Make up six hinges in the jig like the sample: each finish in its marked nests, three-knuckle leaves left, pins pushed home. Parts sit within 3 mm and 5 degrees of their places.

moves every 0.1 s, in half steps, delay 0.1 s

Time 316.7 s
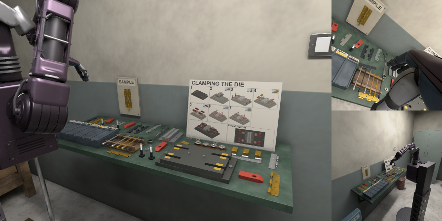C517 R397534469500600500568500573080t513490603i518589604m503590605r489590602l476588586e427470404

hold
Rm500499500
Ri498500500m500484499r500491501l500498501
Ri496500500m500463488r500464495l502480506
Ri496500500m501454468r502447472l505455497
Rm502466464r502459456l506450473
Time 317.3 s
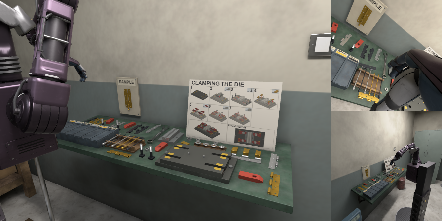C517 R397534469500600500568500573072t513490603i515589604m503560598r489563601l478574591e427470404

Rm501486475r502482464l503470461
Rl502491470
Rm500499495r500500496l500500487
Rm500500496r500501496
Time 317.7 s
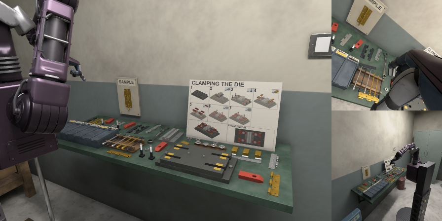C517 R397534469500600500568500573060t513489603i513588604m505537566r492533559l482532553e427470404

R497500500500500503500
R494504497499502510500r500500498
R486506492497504521500
R474510487493508537500e528504499
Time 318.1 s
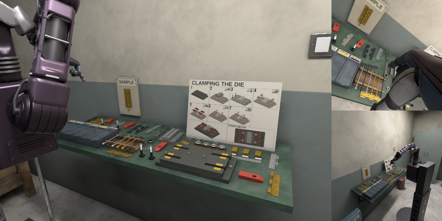C517 R396534468496600500569503572060t513489603i513588604m505537563r492534556l482532551e427470404

R461508480491514554500e541506497
R449502475489522571500e555512496
R441490473485528584500e571518497
R437472472480534599500e582526496
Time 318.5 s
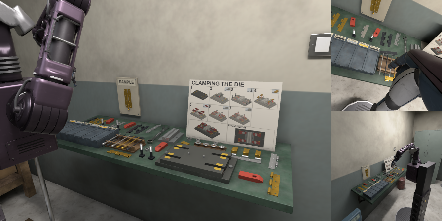C517 R387535464459591496569534564060t513489603i513588604m505537563r492534556l482532551e435472404

R437448474474544612500e593534493
R447422481464552622500e601544490
R466396493456560631500e607554487
R496376507445568637500e611564483
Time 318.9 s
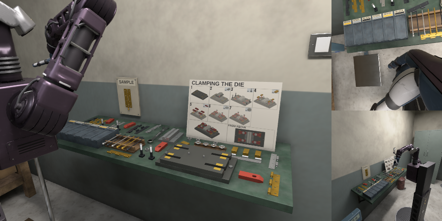C517 R374523460408540504539585534060t513489603i513588604m505537563r492534556l482532551e451477403

R536368525432574642500e611576474
R582374540423574643500e608586466
R628392555414576647500e603596459
R667426564403576647500e596602452
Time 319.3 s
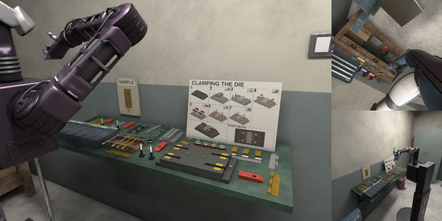C517 R383496466420466550456590491060t513489603i513588604m505537563r492534556l482532551e471490398

R695474562396572646500e584606444
R707524552393568643500
R708570536394568639500
R698606518398570626500e542590430
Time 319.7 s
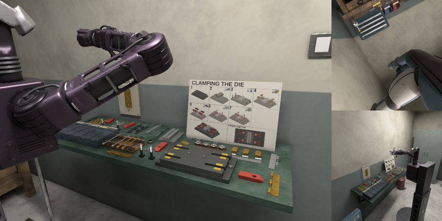C517 R423493479491478597400505492060t513489603i513588604m505537563r492534556l482532551e487509388

R681630498403572606500e531578431
R653644472405568586500e520562437
R621650445408560573500e512550440
R584644423412550563500e506542443
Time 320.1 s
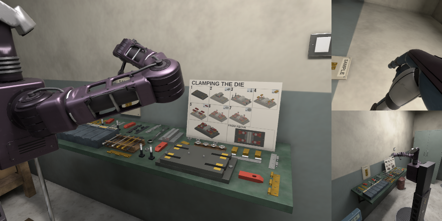C517 R457520478527549583426455550060t513489603i513588604m505537563r492534556l482532551e494524375

R557634408416542556500e502534448
R534616401423534549500e499528450
R517596402430528541500e498522458
R504578406438520535500e497522465
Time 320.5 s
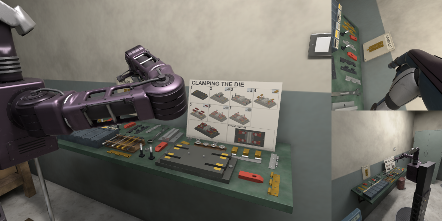C517 R468546459518591538458472586060t513489603i513588604m505537563r492534556l482532551e495531365

R498560417446514529500e496514472
R494542432458510522500e496510478
R494526451470508515500e498508482
R494514471481504509500
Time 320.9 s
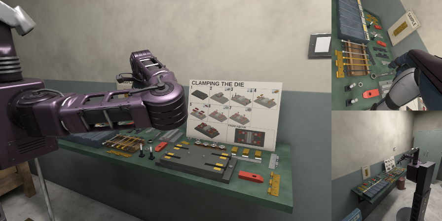C517 R468558443503600506470495595060t513489603i513588604m505537563r492534556l482532551e494535359

R495506487
hold
hold
hold
hold
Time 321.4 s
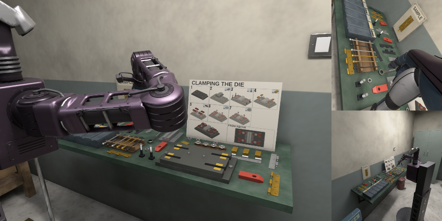C517 R468559440500600500471500596060t513489603i513588604m505537563r492534556l482532551e494535358

hold
R496498502
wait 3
R503500497t500508501i499493500
R510500493500502500500t500511497i499488494
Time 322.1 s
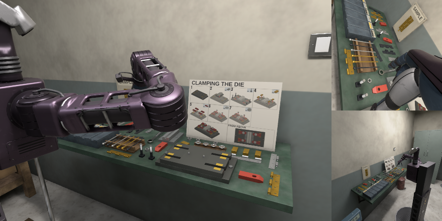C517 R467559440500600500471500596059t513490603i513587604m505537563r492534556l482532551e494535358

R519500485500504500500t500512494i500487490
R527500479500506500500t500512487i500489487
R538500470500508500500t500511489i501490492
R549498461500512500500t500511493i501490497
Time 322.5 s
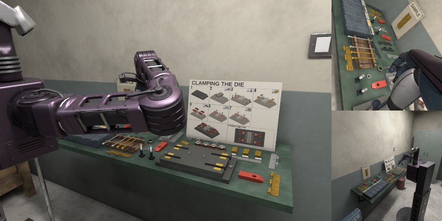C517 R472559437500600500474500597033t513507595i513569593m505537563r492534556l482532551e493536354

R569498449500518500500t500506498i500496500
R585498437500522500500t500505499i500497500
R592500430500526500500
R595500427499526499500
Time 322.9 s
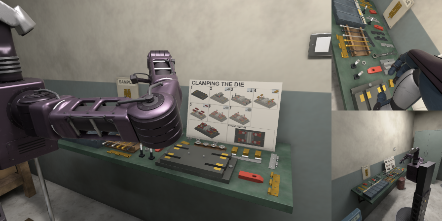C517 R486559426499600500486500599021t513516591i514562592m505537563r492534556l482532551e490537343

R596500428499528499500t500499500i500497499
R596500428499526499500t501505499i502491497m500500498r500501498l501501498
R596500428499526499500t501500500i500497499m500500499r500500499l501501499
R596498428499526499500t501500500i499503501r500500501
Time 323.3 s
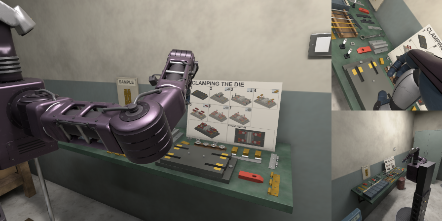C517 R505559412499600500503500600015t513518590i515556590m505537562r492534555l482533549e484538333

R595500429501526499500m500500501r500500501l500500501
R595506429500526500500
R591524434499526499500i500501500
R584546438499526499500
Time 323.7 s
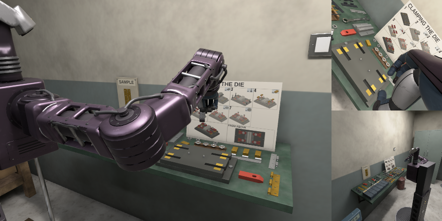C517 R524560399499600501520499598019t514517590i514561592m505537562r492534556l482533550e481538328

R571574449499526499500
R558594458499526499500
R540606471500526497500
R527612479500528497500
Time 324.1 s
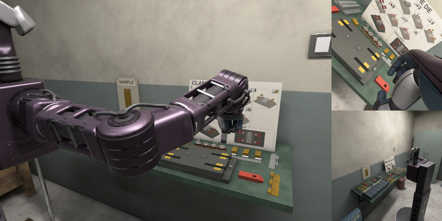C517 R537574389499600500536500593019t514517590i514561591m505537562r492534556l482533550e480540326

R515614489500526497500
R510606495499522499500
R503590500500516500500
R501570501500512500500
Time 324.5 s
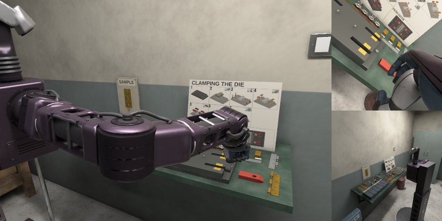C517 R541595386500600500551500586019t514517590i514561591m505537562r492534556l482533550e479541325

R497550503501508499500
R497534503
R496518502
hold
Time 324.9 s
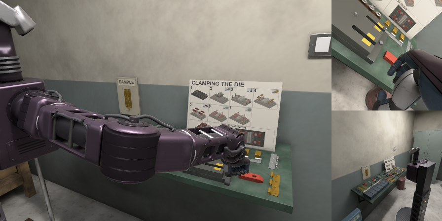C517 R541604386500600501555499584019t514517590i514561591m505537562r492534556l482533550e480543326

hold
hold
B501497504
B506490516
B513479534
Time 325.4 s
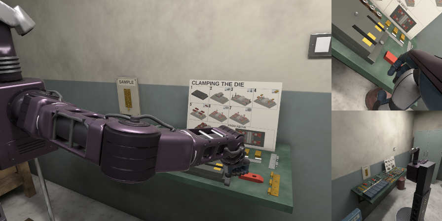C517 R541604387500600501554499584019t514517590i514561591m505537562r492534556l482533550e480543326

R506504503 B520468550
B524460562
B527457568
B527457569
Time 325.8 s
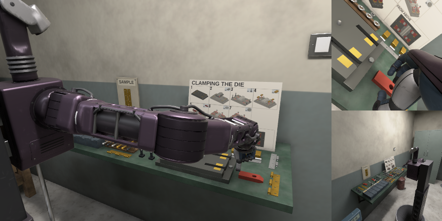C517 R556605409500600501541499591019t514517590i514561591m505537562r492534556l482533550e501543337

B526459566
B521466555
B516474541
B509486523
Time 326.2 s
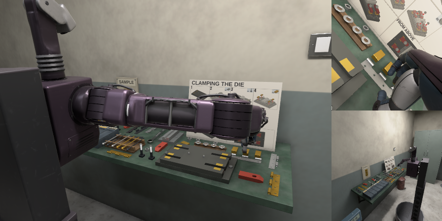C517 R568605437500600500525500597019t514517590i514561591m505537562r492534556l482533550e527543358

hold
hold
hold
hold
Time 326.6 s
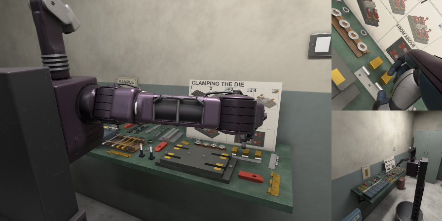C517 R568604442500600501522499598019t514517590i514561591m505537562r492534556l482533550e533543363

hold
hold
hold
hold
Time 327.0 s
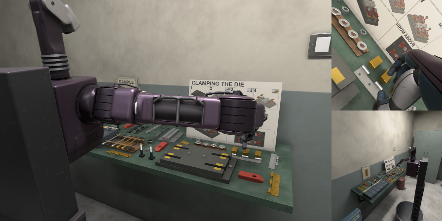C517 R569605441500600501522499598019t514517590i514561591m505537562r492534556l482533550e533543363

R504498498
R511500497500502500500
R520500494500506500500
R525498490500508500500
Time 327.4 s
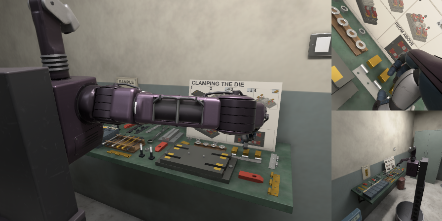C517 R570605441500600501523499597019t514517590i514561591m505537562r492534556l482533550e533543363

R535498486500510500500
R546498482499514499500
R564500477499518499500
R578500474499522499500
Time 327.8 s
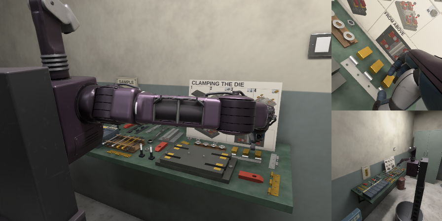C517 R578605438500600500530500595019t514517590i514561591m505537562r492534556l482533550e533544364

R584506471500524500500
R577510473500524500500
R561518478499520499500
R542522484499514499500
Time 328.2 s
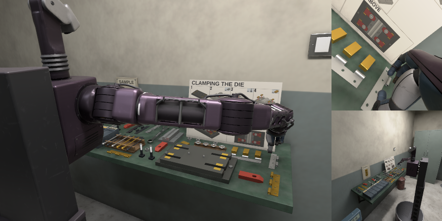C517 R594606433499600501544500590019t514517590i514561591m505537562r492534556l482533550e534547370

R522524491500510497500
R511522494500506497500
R503514500
hold
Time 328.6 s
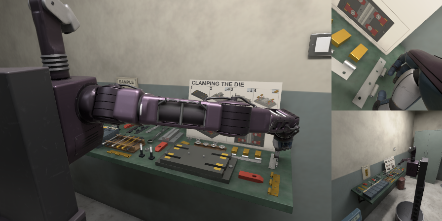C517 R599611431500600500549500587019t514517590i514561591m505537562r492534556l482533550e535549375

hold
hold
hold
R496498499500502500500
R499502499
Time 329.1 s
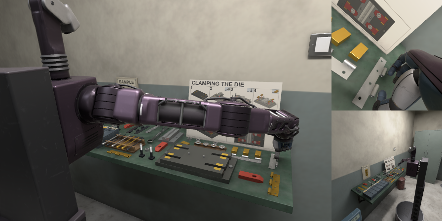C517 R599611431500600500550500587019t514517590i514561591m505537562r492534556l482533550e535550376

R500510497
R501520496
R501528496500502500500
R501530496
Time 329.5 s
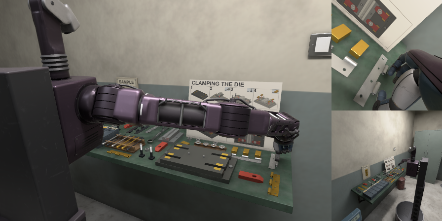C517 R599614430500600500550500586019t514517590i514561591m505537562r492534556l482533550e535551376

R500530500500502500500
R499524499
R497518500
R497514500
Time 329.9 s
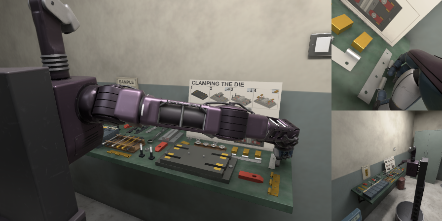C517 R600620430500600500551500586019t514517590i514561591m505537562r492534556l482533550e534554379

R497508500
R497504500
hold
hold
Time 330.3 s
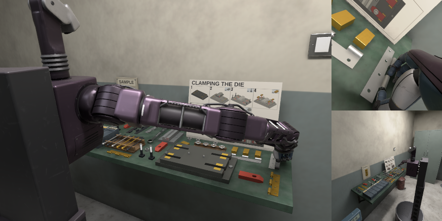C517 R600622430500600500551500586019t514517590i514561591m505537562r492534556l482533550e534555380

hold
Rt500505500i500495500
hold
Ri501495500
Rt500502500i501495500
Rt500498500i500499500
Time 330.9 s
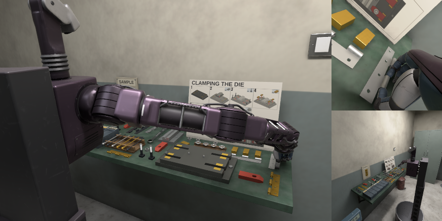C517 R600622430500600500551500586012t514522590i514556592m505537562r492534556l482533550e534555380

Rt500502499i500496498m500500499r500500499l500500499
Rt500506497i501493496m500500497r500500497l500500498
Rt501509497i502491496l501500498
Rm500500497r500500498l501500498
R497494500t501510497i502490496m500500497r500500498l501500498
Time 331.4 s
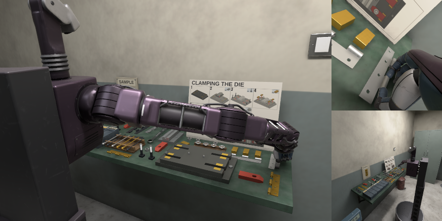C517 R600622430500600500551500586011t514522590i515555591m505537559r492534553l482533548e534555380

Rr500500498
R497494497m501500497r500500498l500500498
R498496493r500500498l500500498
R500496489
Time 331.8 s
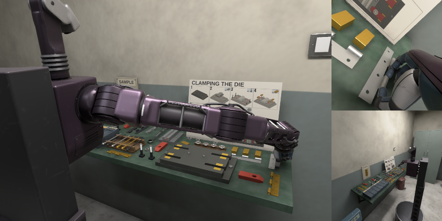C517 R600621430500600500551500586011t515522591i516555592m505537556r492534551l482533546e534555379

R501498484m500500498r500500498l500501498
R501498482
R499498483
R499498486t501510496m500501499r500501499l500501499
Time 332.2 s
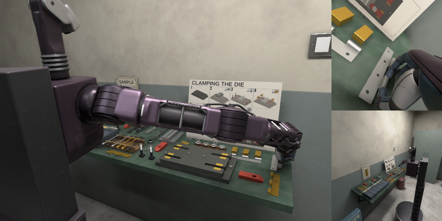C517 R600621427500600500551500586010t515522591i516555592m506537554r492534549l482534544e534555378

R498500490
R498502493
hold
Rr500501499
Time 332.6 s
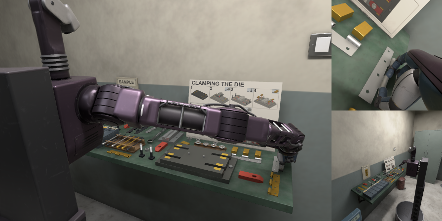C517 R601621425500600500551500586011t515523591i516555592m506538553r492535548l482535543e534555377

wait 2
Rt500505498i500494498
Rt500501500i500499500
Rt500498500i500502500r500499500
Rt499496501i500503500
Rt500497500
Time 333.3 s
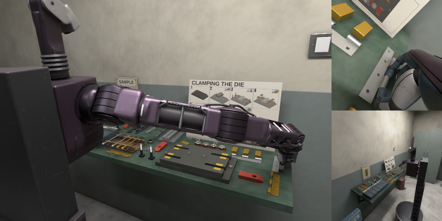C517 R601621425500600500551500586013t515521591i515557592m506538553r492535547l482535543e534555377

hold
Rt500500499i500501499m500499504r500500503l500499503
Ri499501500m500500505r500499503
R497496500i499501500m500500505r500499505l500499505
R497492500m500500505l500500503
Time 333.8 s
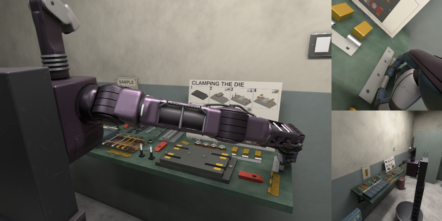C517 R601621425500600500551500586016t514519590i515559592m506537556r492534549l482534545e534555377

R497486500r500500503
R497482500m500499503r500500503l501499502
R496480502500512500500
R497480503500530500500
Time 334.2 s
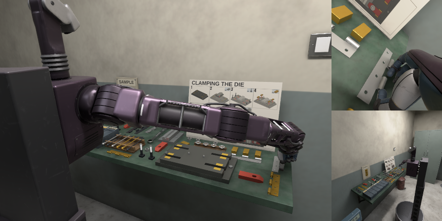C517 R601620425500600500551500586016t514519590i514559592m506537561r492533554l482533548e534554376

R496482504500546500500
R496484504500556500500
R495486509500560500500
R496486510500562500500
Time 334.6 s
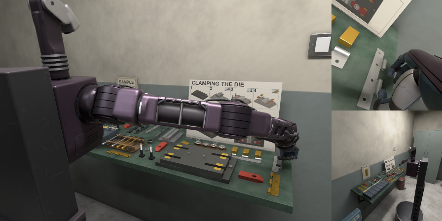C517 R601617425500600500571501570016t514519590i514559592m506536562r492533555l482533550e534550372

R498486511500562500500
R498488511500564500500
R498490514500564497500e506498529
R498492514500564497500
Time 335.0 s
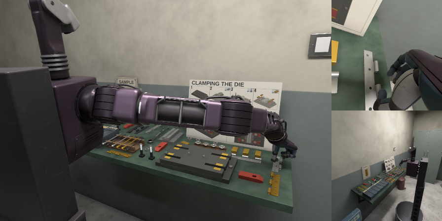C517 R600614427499600500593501536016t514519590i514559592m506536562r492533555l482533550e534548372

R498492514500562497500
R496496513500562500500
R496496513500562500500
R496496513500562500500
